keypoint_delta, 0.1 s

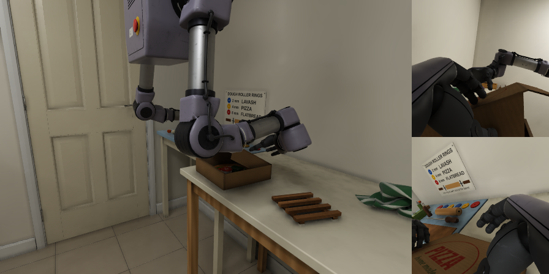R 212 223 860, -63 49 61, 67 -5 74, 79, tips 15 -1 125, 25 94 126, 5 94 125, -15 94 121, -38 93 107. L 47 237 1008, 2 45 -89, -77 58 28, 45, tips 15 -17 124, 23 -77 125, 5 -77 125, -13 -77 122, -34 -77 110. Base. Camera 370, 0 22 98, 100 -2 0

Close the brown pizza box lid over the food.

R507503512504493513512516492t500499500i500500500m500499500r500500500l500500500 L499500500497503501504498499t500500500i500501500m500500500r500501500l500500500 B500500500
